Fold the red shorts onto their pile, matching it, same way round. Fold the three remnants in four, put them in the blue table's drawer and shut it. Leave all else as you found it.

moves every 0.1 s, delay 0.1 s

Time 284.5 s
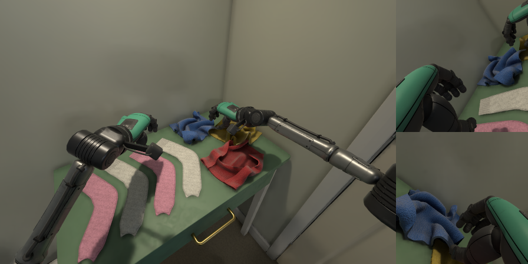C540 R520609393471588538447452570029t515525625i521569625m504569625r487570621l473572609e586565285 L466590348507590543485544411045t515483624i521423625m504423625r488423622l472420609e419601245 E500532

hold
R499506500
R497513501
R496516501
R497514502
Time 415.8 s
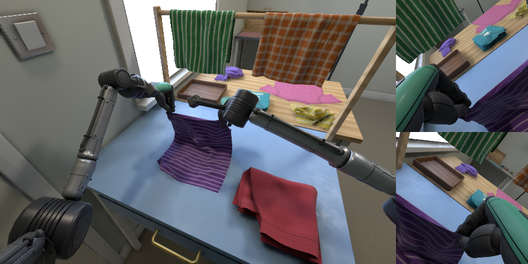C540 R520590366491595530520472594000t511542624i519549625m503550627r487547621l473549610e588564279 L477586381523596517448527419000t511459625i520452625m504449626r488453622l473451609e434586282 E506532

R493507481505500499500 L491507480504499497500
R493508482505501499500 L491509481504499497500
R494508483505501499500 L491510482504500497500
R494509483505501499500 L492510482504500497500e497516475
R494509484505501499500 L492510482504499497500
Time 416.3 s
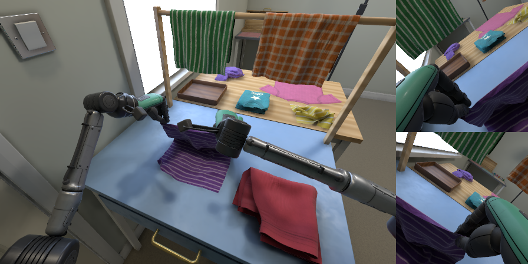C540 R516594356494592539520463591000t511542624i519549625m503550627r487547621l473549610e590569275 L473590370529592526450537421000t511459625i520452625m504449626r488453622l473451609e430596269 E506532

R494510483505501500500 L492511481504499497500
R494512483505500500500e501507495 L491513482505500497500
R494515484505500499500e500507495 L492517482505500497500
R494516484505501499500e498509494 L492519482504500497500
R493516483506501499500 L492518483505499497500
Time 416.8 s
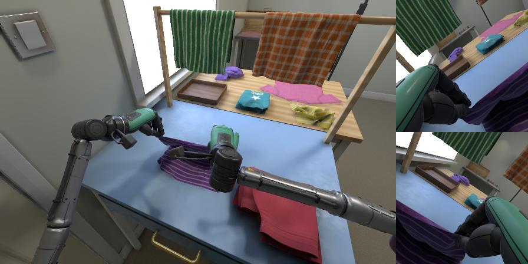C540 R513600348495588548521454586000t511542624i519548625m503550627r487547621l473549610e590574272 L469597361534588534454546425000t511459625i520452625m504449626r488453622l473451609e428603254 E506532

R494516483506501499500 L492518483505499497500
R494516484505501499500 L492519483504500497500
R495515487504500499500 L493518486504500497500
R496515489504500499500 L494517488504500498500
R496514491504501500500 L495516489503500498500
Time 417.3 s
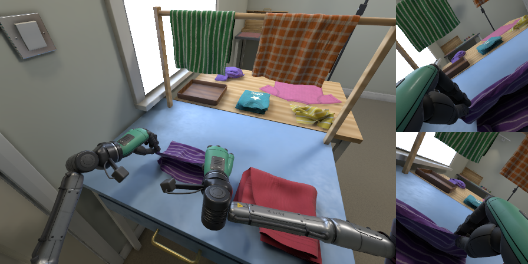C540 R509608339498583556521445581000t511542624i519548625m503550627r487547621l473549610e588580269 L465607352538583541457555428000t511459625i520452625m504449626r488453622l473451609e427607238 E506532

R496514491503501500500 L495516490503500498500
R497514490503500499500e497505497 L495517490503499498500
R497513491503500499500e497504498 L496516490503499498500
R498510493503500500500 L497512493502500498500
R499507495503500500500 L497509496502500499500
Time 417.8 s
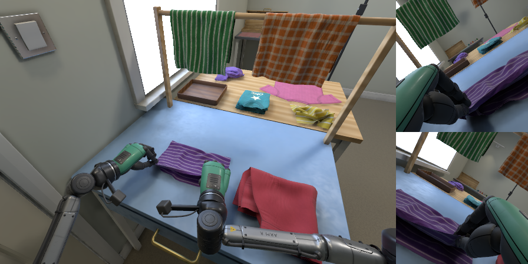C540 R507616334499579562521440577000t511542624i519548625m503549627r487547621l473549610e585584267 L463615347541579546460561431000t511459625i520452625m504449626r488453622l473451609e428607228 E506532

R499506497503501500500 L498507497502500499500
R499505497502501499500 L498506497502500499500
R499503498501500499500 L498503498
L499501499
R501500500
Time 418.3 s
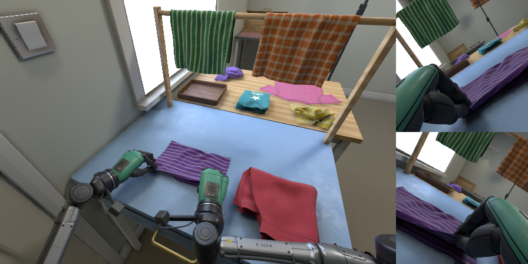C540 R506619333500576565521436574000t511542624i519548625m503549627r487547621l473549610e584586265 L462619345542577549461564433000t511459625i520452625m504449626r488453622l473451609e428607224 E506532

hold
Ri501487494 Li500509496
R501499499499500501500t505517493i501493497m501497497r500505501l499504500 L499499501t505488495i501503498m500501498r499495500l498495501
R501498498498500501500t504499498i502508501m501508498r499514501l498511500 L499498501499500501500t504502498i501491501m500492499r499485501l499488501
R501497497497500500500t505488500i503516501m501511498r500516501l499520501 L498497500498500501500t504512500i500483502m500488499r500483500l499483501
R500497496497499500500t504484501i502517501m501515499r501511500l500514500 L498496499497500502500t504515500i500481500m500486499r501489500l500484500
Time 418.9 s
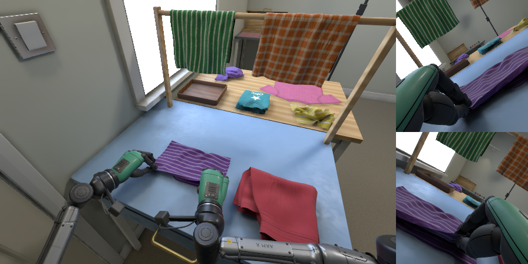C540 R506619332500577564522437575000t511542624i519550625m503552626r487551622l472553610e584586265 L462619345542577548461563433000t511459624i521451625m504447625r487448622l472447610e428607225 E506532

R498497495496499501500t502485501i501514499m501512500r501509500 L498497497497501502500i500485499m500490500r501492499l501491499
R497497493495499501500t500493501i501506500m500507501l501503499 L496497494496501503500t500506500i500494499m500495500l501496499
R496497490494499501500t500499500i500501499 L494497492495501503500t500501500i500499500
R496497489493499501500i500499500 L493497491494501504500
R495495488492499501500e500498502 L492495490493501505500
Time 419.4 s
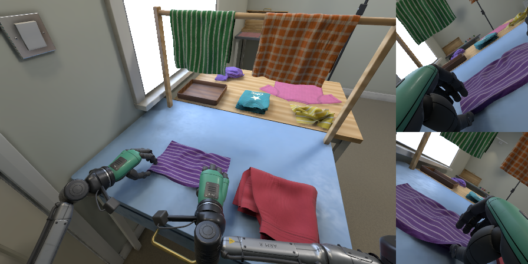C540 R505618328498582558521444580026t515526624i521567625m504567625r488566622l473568609e585586265 L460618343539582542458556429026t515474624i521432625m504433625r488433621l472432609e425606225 E506532

R495492489492499501500m500499500e499497504 L492492490493500504500i500501500
R496483492491499502500e500496505 L492483493494500504500
R497474494490498502500e500494506 L492474496495501504500
R500464499491498501500e500490510 L491466501496501503500e488496519
R502458505492499501500e499487513 L490462504496501502500e488495524
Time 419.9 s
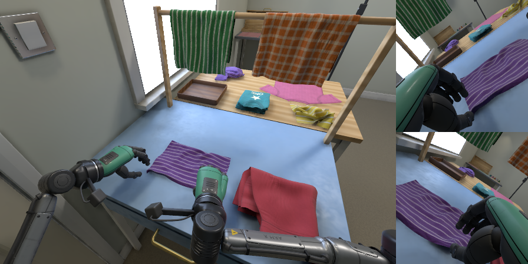C540 R503611323494590543521459589024t515527624i521566625m504566625r488567622l473569609e585584267 L455611338532589532453544424024t515473624i521434625m504433625r488433621l473431609e419604227 E506532

R504457516492499501500e498484515 L487460507497500502500e486492529
R505461523493499501500e498483515 L487462509498500502500
R504476516496499501500 L492476506
L498492502499500500500
hold
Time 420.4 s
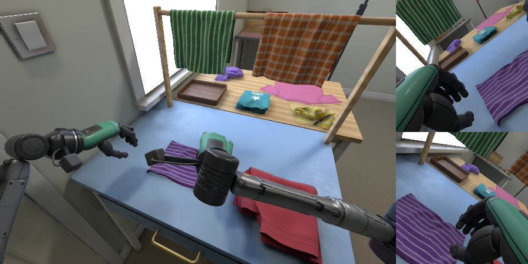C540 R505591329491595531519471594024t515527624i521566625m504566625r488567622l473569609e585577273 L449593341529592527451539422024t515473624i521434625m504433625r488433621l473431609e412600239 E506532

R500499500
hold
R500500500 B506504500
B515509500
B522514500
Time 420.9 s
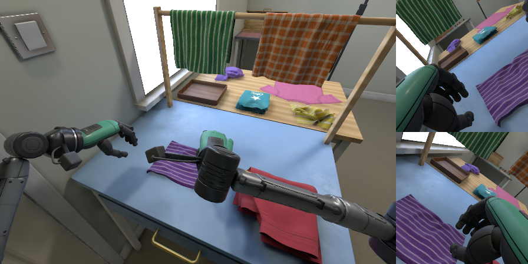C540 R505591330491594532520470593024t515527624i521566625m504566625r488567622l473569609e584577274 L449592341529592527451539422024t515473624i521434625m504433625r488433621l473431609e412600241 E506532

B524515500
B521513500
B511507500
hold
hold
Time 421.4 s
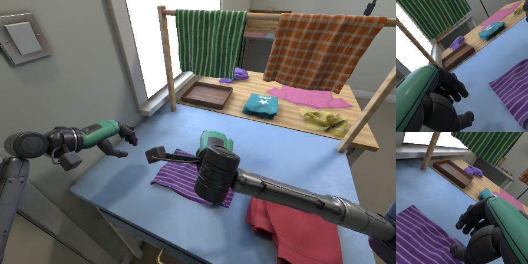C541 R505592329492595531519471594024t515527624i521566625m504566625r488567622l473569609e585576272 L450593341529592526451538421024t515473624i521434625m504433625r488433621l473431609e413600238 E506532

R496500501500493499500t500496500i500504500m500505500r500504499l500504500 L500490495 B500500500
R489504510498487498500t500490500i500510500m500510500r500510499l500510500 L496487498499499500500
R487505513497484497500t500489500i500511500m500511500r500511500l500511500 L495485499499498500500
R488504511498484497500 L496483497499498501500
R489502508498484498500 L497481494
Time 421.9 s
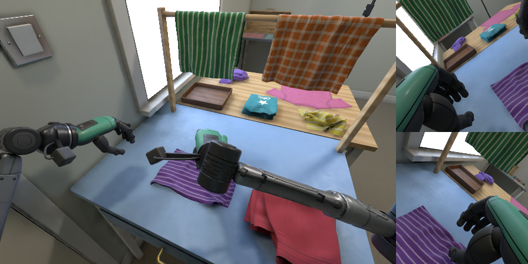C540 R501593332489596527504473596040t515519624i521575625m504574626r488575621l473578609e586575273 L448588340529592527452538421024t515473624i521434625m504433625r488433621l473431609e411599240 E506532

R489502508498484498500r500501500 L496482495499499500500
R488503510498484498500 L496483496499499500500
R488503511498484498500e501491505 L496484497499499501500
R488503510498484498500e500490507 L496483497
R488503509498484498500 L497482496500498500500
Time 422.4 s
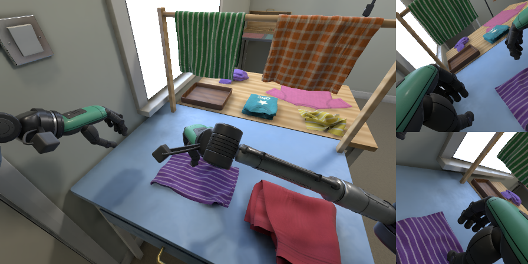C540 R495595338487597520473477594047t515516624i521578625m504578626r488578622l473581609e586572276 L446579338527593526453536419024t515473624i521434625m504433625r488433621l473431609e407597245 E506532

R488503509498484498500 L497483495
R488503509498484498500 L496483496499499500500
R488504509497484498500 L496483496499499501500
R488504510498484497500 L497484496
R488510508498485497500 L498490497499499500500
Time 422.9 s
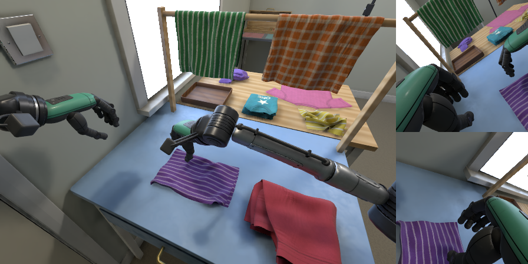C540 R488596342486598511445483582047t515516624i521578625m504578626r488578622l473581609e583567280 L444569336525593526455535418024t515473624i521434625m504433625r488433621l473431609e404593249 E506532

R488516506498486497500
R488520506498487497500
R488520506499487497500
R488520505499487497500
R488519505498487497500
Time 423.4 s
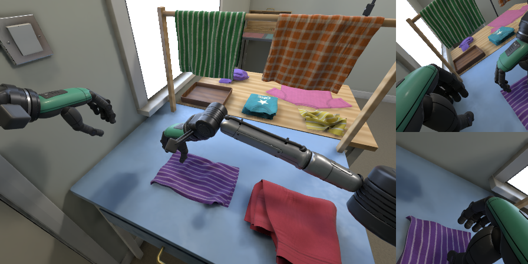C540 R481605346490599504425490565047t515516624i521578625m504578626r488578622l473581609e575566283 L443567335525593525456534417024t515473624i521434625m504433625r488433621l473431609e403592250 E506532

R487519505498487497500
R488518505499488497500
R493511503499492498500
R498504500500497499500
hold
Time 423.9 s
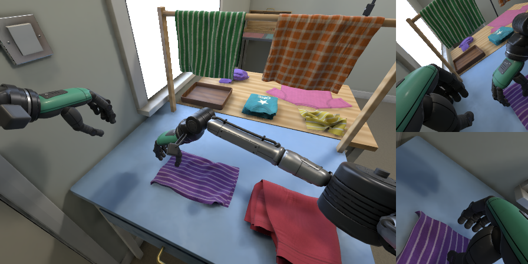C540 R476615348495600499412496547047t515516624i521578625m504578626r488578622l473581609e565566285 L444567335525593525456534417024t515473624i521434625m504433625r488433621l473431609e403592250 E506532

hold
R500506503499501498500
R499513505498501496500
R499514504
R499512501e495500500
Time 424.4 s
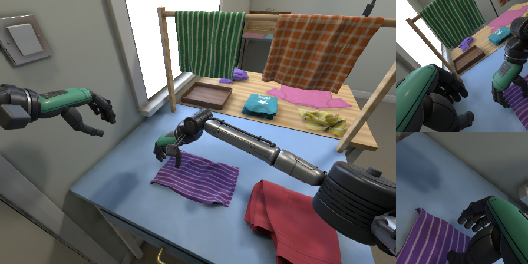C540 R475618349498600498412500548047t515516624i521578625m504578626r488578622l473581609e562566286 L443567335525593525456534417024t515473624i521434625m504433625r488433621l473431609e403592250 E506532

R500509500
R500505500
R500504500
R500503500
hold
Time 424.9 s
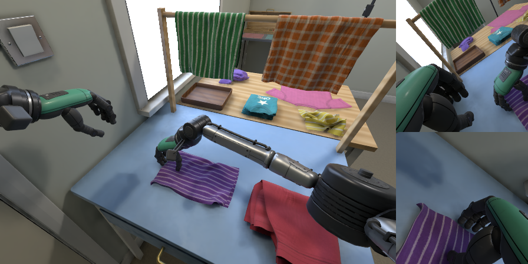C540 R475623350499600498412500548047t515516624i521578625m504578626r488578622l473581609e560567286 L443567335525593525456534417024t515473624i521434625m504433625r488433621l473431609e403592250 E506532

hold
R501500499t500503500i500498500m500497500r500497500l500498500
R502500498500500501500t500505500i500495500m500495500r500495500l500496500
R503500498t500505500m500495500r500495500
R504500498t500505500i500495500m500495500r500495500l500496500
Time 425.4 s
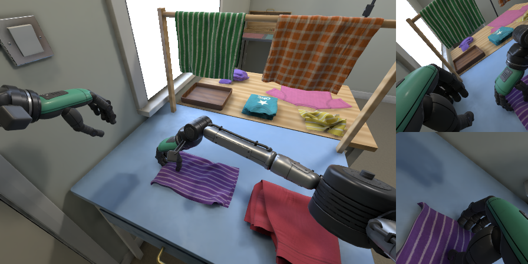C540 R476623349498600498412499548042t515518624i521575625m504574625r488575622l473578609e561567285 L443567335525593525456534417024t515473624i521434625m504433625r488433621l473431609e403592250 E506532

R503501498t500504500i500496500m500495500r500495500l500496500
R503501498500500501500t500503500i500496500m500495500r500495500l500496500
R503500498t500503500i500496500m500495500r500495500l500496500
R503501499501500501500t500503500i500496500m500495500r500495500l500495500
R503501499t500503500i500496500m500495500r500494500
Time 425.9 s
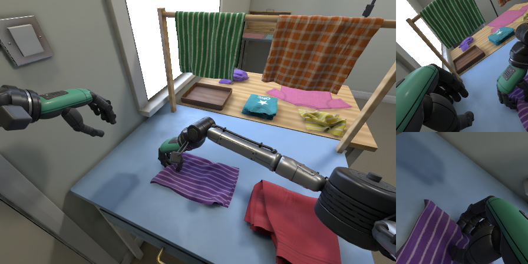C540 R477623348497600498412498548029t515524624i521569625m504567625r488568622l473572609e564568285 L443567335525593525456534417024t515473624i521434625m504433625r488433621l473431609e403592250 E506532

R504501498t500503500i500496500m500495500r500494500l500495500
R503501498500500501500t500503500i500496500m500495500r500494500l500495500
R503501499t500502501i500496500m500495500r500494500l500495500
R504501499501500501500t500502501i500496500m500494500r500494500l500495500
R504501498t500502501i500496500m500494500r500494500l500495500
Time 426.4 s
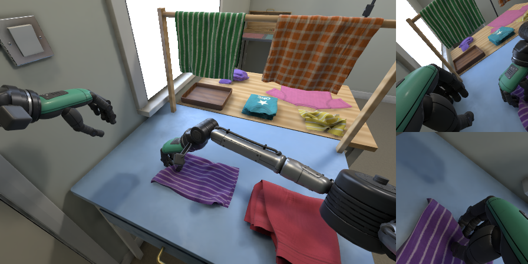C540 R479623348496600499412497548016t515530624i521563625m504559626r488559622l473565609e566569284 L443567335525593525456534417024t515473624i521434625m504433625r488433621l473431609e403592250 E506532

R503501498t500503500i500495500m500494499r500494500l500495500
R503501498500500501500t500503500i500495500m500494499r500494500l500495500
R503501499t500504500i500495500m500495500r500494500l500495500
Ri500495500m500496500r500494499l500495500
Rt500503500i500495500m500495500l500495500
